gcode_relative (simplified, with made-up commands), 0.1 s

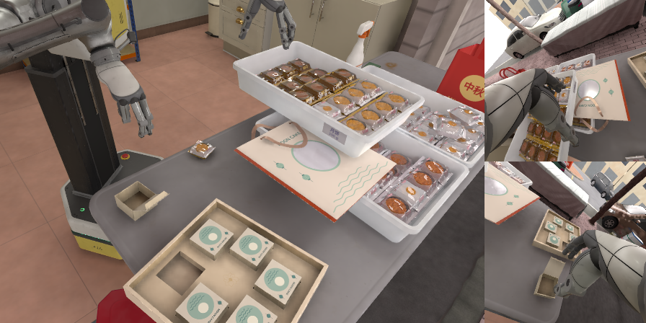R 412 -387 261, 0 0 -100, 82 -57 0, 69, tips 12 10 134, 26 96 136, 6 95 135, -11 43 71. L 664 -119 410, 0 0 -100, -100 0 0, 104, tips 9 10 133, 25 -112 135, 6 -113 135, -11 -113 131. Camera 805 -979 754, -14 73 -67, 97 25 7

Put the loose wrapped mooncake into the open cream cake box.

T1 G91 G1 X7.1 Y9.5 Z-9.9 A0.0 B0.0 C-4.1 S75.5
T2 G91 G1 X0.2 Y-0.4 Z-0.1
